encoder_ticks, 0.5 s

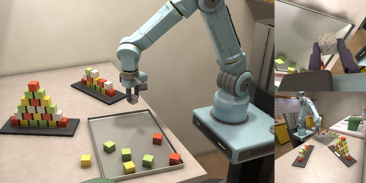R joints -13 23 -25 112 -1 55 32, 505 -49 977, 1 0 -100, -91 -40 -1, 30. Torso joints 490. Base. Camera 865 959 1543, -32 -83 -45, -93 36 0
1898,2314,1761,3320,2037,2677,2413,30,490,0,0,2048

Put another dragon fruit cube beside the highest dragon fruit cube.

2061,2371,1760,3176,2008,2787,2229,30,490,0,0,2048
